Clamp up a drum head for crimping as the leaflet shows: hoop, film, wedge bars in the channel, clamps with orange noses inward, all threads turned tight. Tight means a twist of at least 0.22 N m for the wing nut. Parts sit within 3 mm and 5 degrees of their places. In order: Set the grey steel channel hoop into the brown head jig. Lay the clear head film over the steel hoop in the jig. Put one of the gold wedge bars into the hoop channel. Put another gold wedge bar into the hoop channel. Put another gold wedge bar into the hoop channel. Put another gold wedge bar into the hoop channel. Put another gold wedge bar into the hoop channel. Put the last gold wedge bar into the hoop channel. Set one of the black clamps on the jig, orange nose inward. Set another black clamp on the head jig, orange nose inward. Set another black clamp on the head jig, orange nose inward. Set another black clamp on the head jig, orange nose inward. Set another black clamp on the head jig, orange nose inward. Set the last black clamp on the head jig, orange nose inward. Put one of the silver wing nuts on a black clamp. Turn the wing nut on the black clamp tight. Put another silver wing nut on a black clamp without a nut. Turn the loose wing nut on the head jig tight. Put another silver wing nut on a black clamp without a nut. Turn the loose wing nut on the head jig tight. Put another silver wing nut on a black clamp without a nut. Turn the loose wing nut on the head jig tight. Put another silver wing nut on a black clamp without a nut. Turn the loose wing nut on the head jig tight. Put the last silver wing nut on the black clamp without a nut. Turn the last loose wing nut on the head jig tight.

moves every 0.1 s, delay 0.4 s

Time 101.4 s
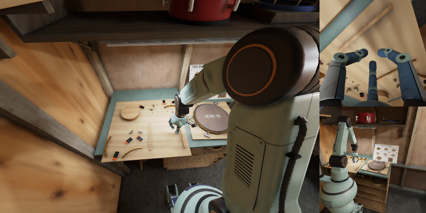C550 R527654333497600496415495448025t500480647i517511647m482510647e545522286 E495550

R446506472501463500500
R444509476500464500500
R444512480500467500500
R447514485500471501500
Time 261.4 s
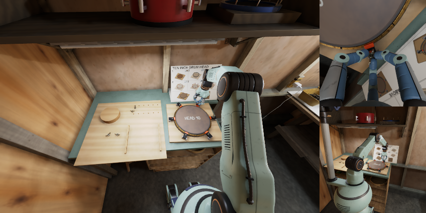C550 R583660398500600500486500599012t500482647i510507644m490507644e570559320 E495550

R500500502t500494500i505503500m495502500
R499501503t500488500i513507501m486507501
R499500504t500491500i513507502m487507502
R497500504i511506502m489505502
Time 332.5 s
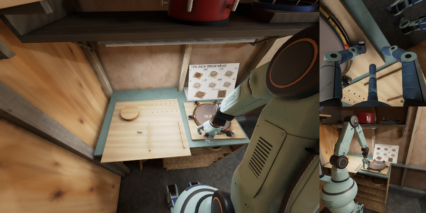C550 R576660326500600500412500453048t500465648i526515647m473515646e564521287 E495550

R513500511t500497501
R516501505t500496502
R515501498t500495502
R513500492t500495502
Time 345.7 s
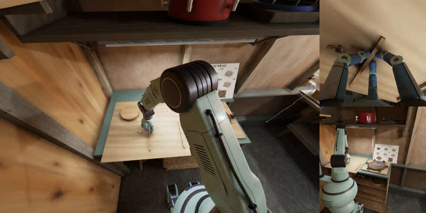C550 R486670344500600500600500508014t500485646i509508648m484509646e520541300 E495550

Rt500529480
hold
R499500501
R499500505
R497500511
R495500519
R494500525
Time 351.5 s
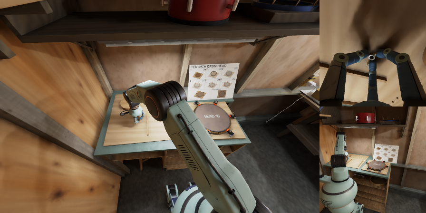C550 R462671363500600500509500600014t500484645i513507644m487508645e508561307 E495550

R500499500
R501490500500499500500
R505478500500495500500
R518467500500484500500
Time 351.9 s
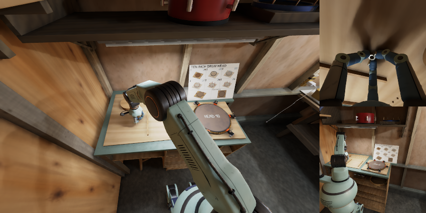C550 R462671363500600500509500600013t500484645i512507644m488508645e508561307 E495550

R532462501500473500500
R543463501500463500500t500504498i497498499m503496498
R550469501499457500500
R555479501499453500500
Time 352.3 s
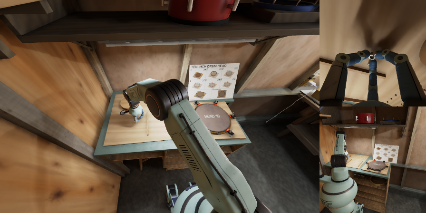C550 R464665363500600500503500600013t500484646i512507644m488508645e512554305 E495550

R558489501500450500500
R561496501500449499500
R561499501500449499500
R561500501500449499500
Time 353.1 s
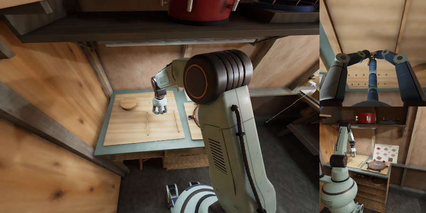C550 R507648364499600500406499534012t500484645i511507644m488507645e535534300 E495550

R559509502500452499500
R556514501500455500500
R550516501500459500500
R539514501500468499500
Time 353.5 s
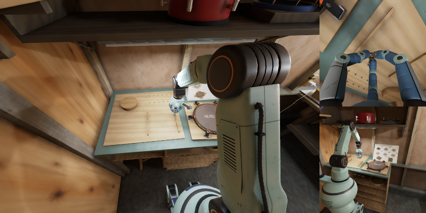C550 R533649365499600500408499461012t500484645i511507644m488507645e547531299 E495550

R526510500500479499500i498499500m503495498
R513505500501489499500
hold
hold
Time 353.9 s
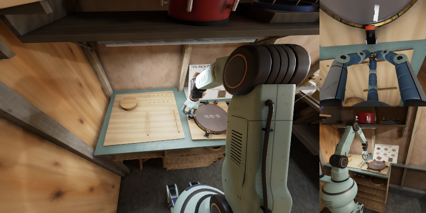C550 R558654365499600500453499412012t500484645i511507644m488507645e557532302 E495550

hold
R498506501
R497511501499499500500
R497510500
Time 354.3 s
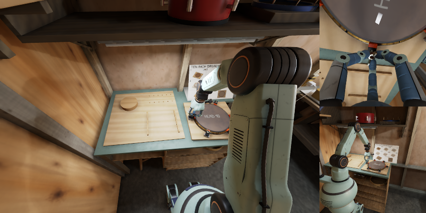C550 R566657365500600500471500404013t500484645i511507645m487507645e560534303 E495550

R499507500500504500500i499497499m503496498
R499504500501524500500
R499502501500546500500
R499502502500556500500
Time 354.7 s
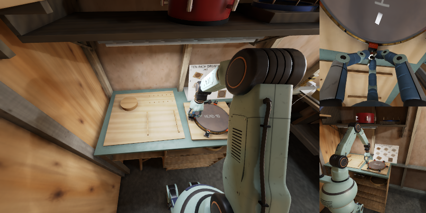C550 R565660366501600499472500404013t500484645i511507645m487506645e560536305 E495550

R499502502500558500500t500505498i497499498m501496499
R499502502500558500500
R500502503500559500500
R500501503500558500500
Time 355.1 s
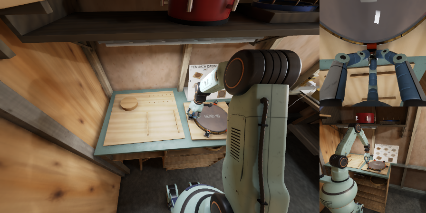C550 R564661366500600500441500419012t500484645i512506645m489507645e560536305 E495550

R501501503500558500500t500504499i496500499m499495500
R501501503500558500500
R501500502500559500500
R502498502500558500500
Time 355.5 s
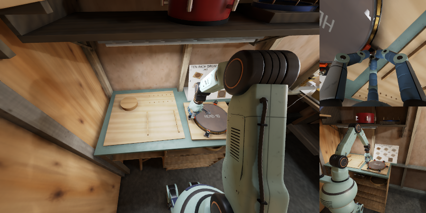C550 R564661367500600500400500504012t500484645i513506645m490507644e560536306 E495550

R502497501500554500500
R502498501500534500500i499498499m498495499
R501499501500513500500t500507497
hold
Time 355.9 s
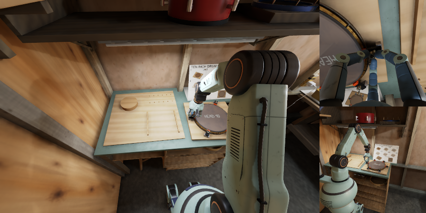C550 R564661367500600500431500572012t500483646i511507645m490507645e560536306 E495550

hold
R500496500t500505498m499497500
R500494500t500502499i500499500m500499500
R500496501t500499500i501501500m499500500
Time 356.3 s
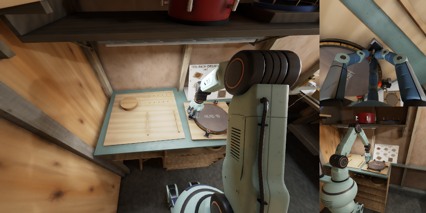C550 R565660367499600500476500597012t500483646i511507645m489507645e560536305 E495550

R499500503t500496500i503503500m498501499
R499501503t500493501i505504501m495503500
R499500503t500485500i513508501m487507501
R497500503t500484500i513507502m487507502
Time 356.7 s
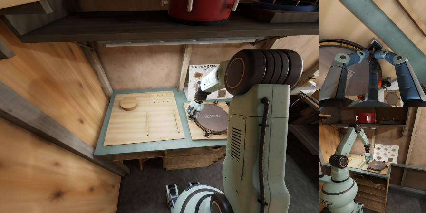C550 R565659367499600500476499597012t500484646i511506644m489508645e560536305 E495550

R494501503t500491499
R493501503t500499500i506503501m494503501
R493500503t500503500
R496499502
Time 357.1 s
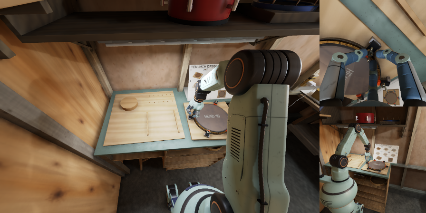C550 R564659368500600500476500597025t500476647i516510645m484510645e560536305 E495550

hold
hold
hold
R489501502500482500500
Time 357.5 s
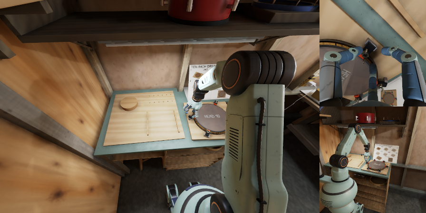C550 R561659370500600500476500597045t500468646i526515646m474515647e559537306 E495550

R480502505500463500500
R482502507500457500500
R490501508500457500500t500503500
R498500506500456500500
R505500504501456500500t500504499
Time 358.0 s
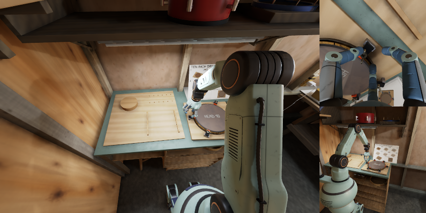C550 R559659370500600500466500594046t500468647i526515647m473516647e558537306 E495550

R511501498500456501500
R515501492500456501500
R515501484500456500500
R513500478500456500500t500496501
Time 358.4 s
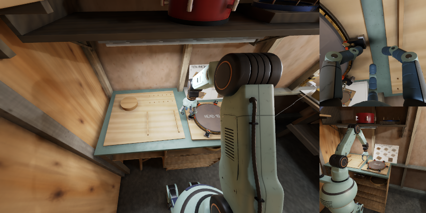C550 R555659373500600500415500553046t500468647i526515647m473516647e556539308 E495550

R511500475500456500500t500496502
R508500475500458500500t500495502
R503500477500467500500
R497500480500477500500
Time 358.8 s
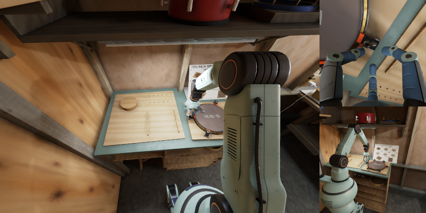C550 R559660369500600500401500490043t500473645i526515647m473516647e558537306 E495550

R490500488499489500500t500502499
R485500496499497500500t500504499
R484501503t500505499
R486500509t500506499
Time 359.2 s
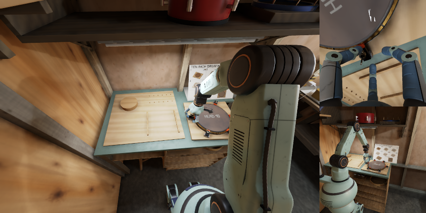C550 R563660359500600501424500435048t500466648i526515647m473516647e559532301 E495550

R489500515t500504499
R494500517
R501501517
R507501516
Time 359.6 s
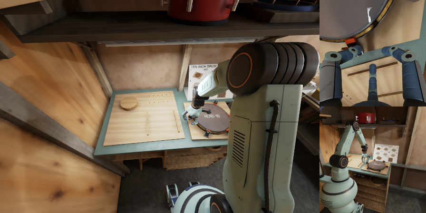C550 R558660356500600500431500428047t500467647i526515647m473516647e556531300 E495550

R512501512t500496501
R515501505t500495501
R515500498t500494501
R513500493
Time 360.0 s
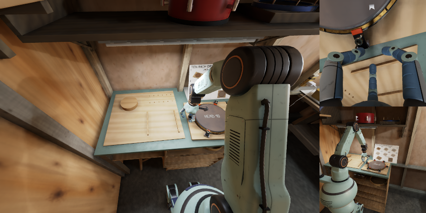C550 R555660362500600500431500428043t500473646i526515647m473516647e556534303 E495550

R510500489t500496501
R506500486t500497501
R501500484
R496500485t500501500
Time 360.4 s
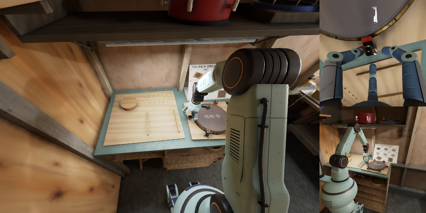C550 R561660364500600500431500428044t500471646i526515647m473516647e558535304 E495550

R491500489t500503499
R486500493t500505499
R484500499t500506499
R485500505t500507499
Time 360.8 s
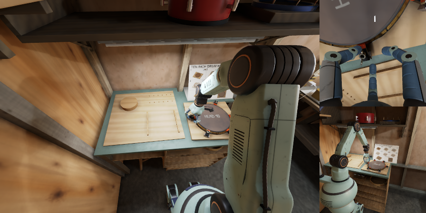C550 R563660358500600500431500428049t500464648i526515647m473516647e559532301 E495550

R487500512t500507499
R491501516t500504499
R497501518
R503501517t500498500
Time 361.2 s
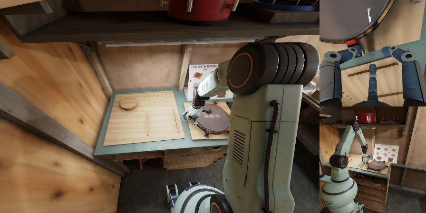C550 R559660356500600500431500428048t500465647i526515647m473516647e557531300 E495550

R509500514t500496501
R514500508t500495501
R515501501t500494501
R515501495t500493501
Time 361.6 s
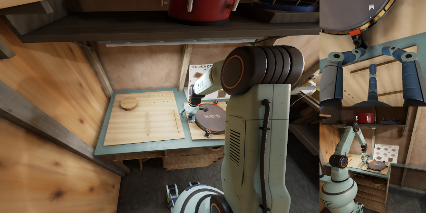C550 R555660361500600500431500428042t500474645i526515647m473516647e556533303 E495550

R512500491t500494501
R508500489t500496501
R504500492t500498501
Rt500500501
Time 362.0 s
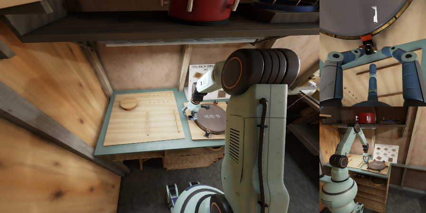C550 R561660364500600500431500428044t500471646i526515647m473516647e559535304 E495550

Rt500502500
Rt500503500
R500500498t500504500
R500500493t500504499
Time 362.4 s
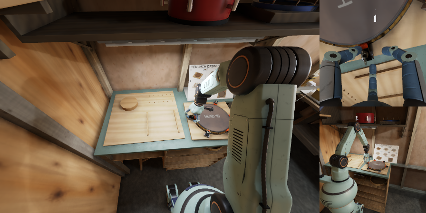C550 R564660361500600500431500428048t500465647i526515647m473516647e560533303 E495550

R498500488t500504499
R493500487t500504499
R489500489t500504499
R486500495t500505499
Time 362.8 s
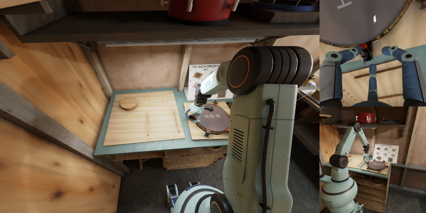C550 R564660361500600500431500428047t500466648i526515647m473516647e559533302 E495550

R484500501t500505498
R486500507t500506498
R489500512
R493500515
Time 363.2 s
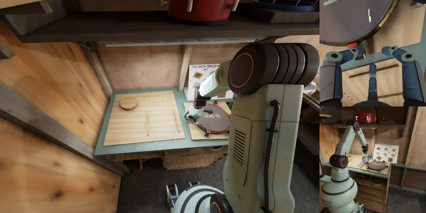C550 R560660356500600500431500428047t500467647i526515647m473516647e557531300 E495550

R498501517t500499500
R504501516t500497501
R510501513t500496502
R514501508t500494502
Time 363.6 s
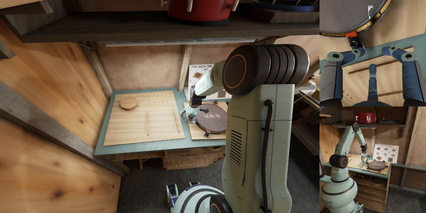C550 R555660360500600500431500428042t500474645i526515647m473516647e556533302 E495550

R514499503t500501502i495497500m505497500
R509494500i491495500m509495500
R504489499500502500500t500504501i496497500m505497500
R503490500500510500500t500505500i496497500m505497500
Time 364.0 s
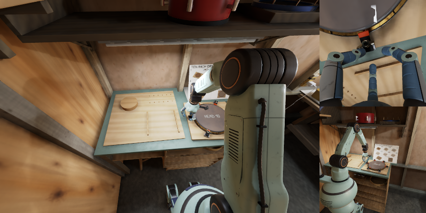C550 R558660365500600500431500428043t500473646i526515647m473516647e557535305 E495550

R505493501500519500500t500505498i495497498m505497498
R506497501500523500500t500513494i484491492m516490492
R507499501500524500500t500520490i475486485m525485485
R506500502500524500500i479488487m521488487
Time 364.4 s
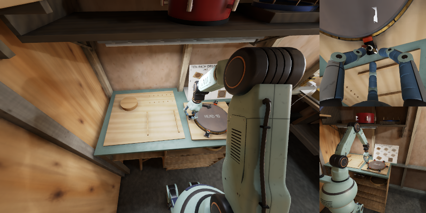C550 R561657365500600500429500430032t500476647i521512647m480512647e558534303 E495550

R505500502500522499500t500491505i510506506m489506506
R503500501500513499500
hold
Ri506504503
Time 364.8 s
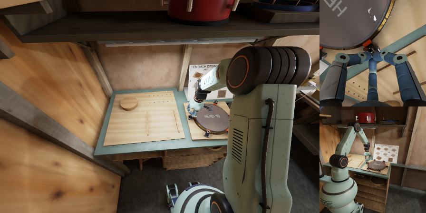C550 R564656366499600500409500458000t500491641i506502639m494502640e559533303 E495550

R500500500500500500500m498502501
R501501500
R505503501
R508506502500502500500
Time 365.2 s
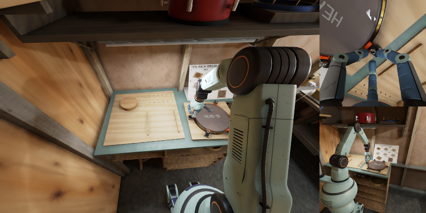C550 R565656366500600500404500473022t500480646i516509646m483509646e560534303 E495550

R506509501500514500500
R502510498500528500500
R500507496500541500500
R499503496500551500500
R499500496500555500500
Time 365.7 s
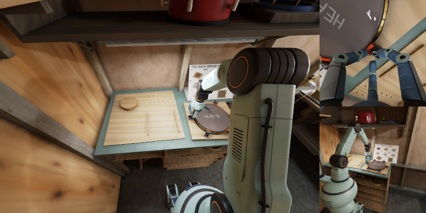C550 R567658367500600500403500477025t500479647i517510647m482510647e561535304 E495550

R498500496500556500500
R496500497500556500500
R496500498499556500500
R496500499499557500500
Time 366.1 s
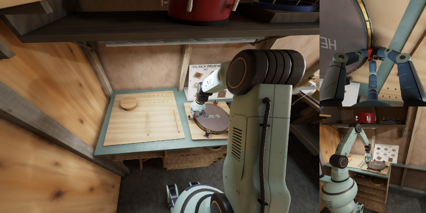C550 R567660365500600500405500532025t500479647i517510647m482510647e561536305 E495550

R495500499500556499500i499502500
R495500500500556499500i499503500m501499500
R495500502500556500500m501498499
R496500503500556500500i499504500
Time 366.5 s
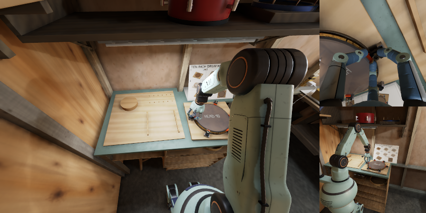C550 R566660364500600500462500592025t500479647i518509647m482511647e561535304 E495550

R497500503500556500500
R498500504500557500500m502496499
R498500504500557500500i498507501
R499500505500557499500m503493498
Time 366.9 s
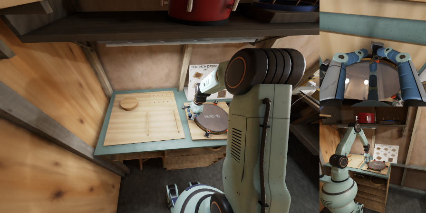C550 R564660364500600500544500590026t500479647i518508646m481512647e559535304 E495550

R500500505500553499500i498508501
R501500502500533500500i499510501m505490497
R501500500i499512502m505487497
Ri499515502m505485497
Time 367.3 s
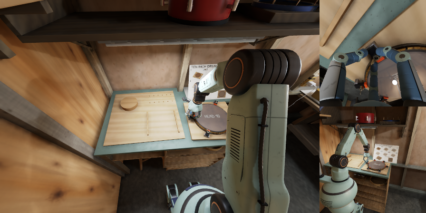C550 R562660365500600500596500526027t500479647i519505646m481516648e559536305 E495550

Ri499517502m505484496
R500500500501504500500i499518502m505482496
R500500501501515500500i499519502m506481495
R501500501500523500500i499520502m506480495
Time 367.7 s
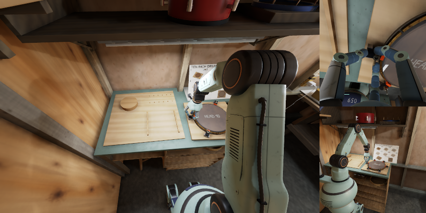C550 R562660367500600500597500477028t500479647i519501645m482520648e559536305 E495550

R501500501500517500500i498521502m506478495
R500500500500507500500i498523502m506477494
R500500500i498524502m506476494
Ri498524502m506476493
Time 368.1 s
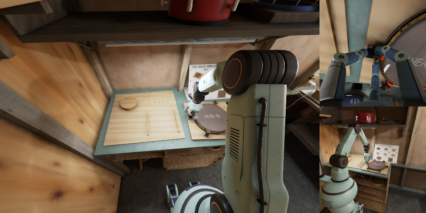C550 R562660367500600500595500469028t500479647i519502645m482520647e559536305 E495550

R500500500500499500500i497525502m507474493
R500500499500486500500i497526502m507473492
R499500497500472500500i497527501m507472491
R499498496500463500500i497527501m507472490
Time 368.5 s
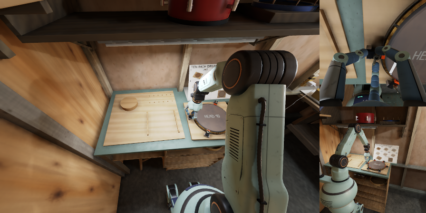C550 R562660367500600500590500456028t500479647i520503646m482519648e559537306 E495550

R500495496500461501500i496527500m507472490
R500487498500475501500i495525499m507475489
R500478498
R500465495i492517498
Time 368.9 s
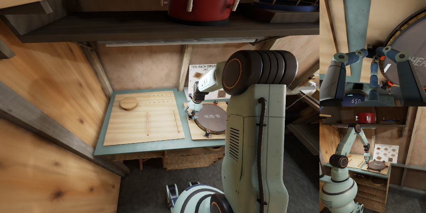C550 R562660367500600500599500485027t500479647i519508647m481513648e559536305 E495550

R500458490t500494500i504492500m495514505
R499455482t500482500i517488501m481528509
R499455474t500479500i521491500m476530508
R499458472i517497500m481521504
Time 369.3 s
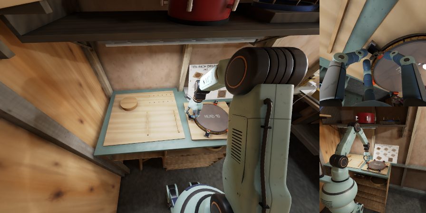C550 R562655366500600500599500517033t500479647i516531647m484490640e559533302 E495550

R499462474i510499500m490511501
R499470480i504499500m496505500
R499480487t500499500
R499491494
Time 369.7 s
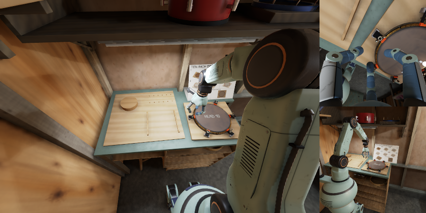C550 R562634356500600501599500515057t500462647i531522647m470514646e558519283 E495550

hold
R500500501
hold
hold
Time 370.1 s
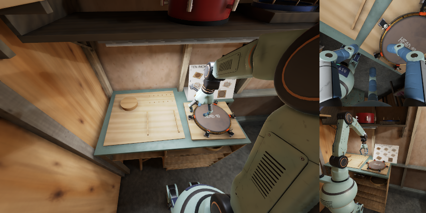C550 R562623349500600500599500515069t500457647i537521647m463521647e557515275 E495550

hold
hold
hold
hold
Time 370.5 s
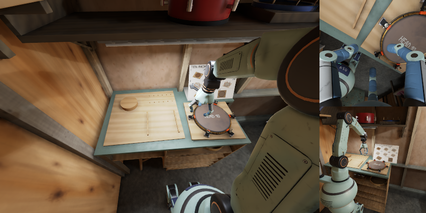C550 R561622349500600500599500515069t500457647i537521647m463521647e557514274 E495550

hold
hold
hold
hold
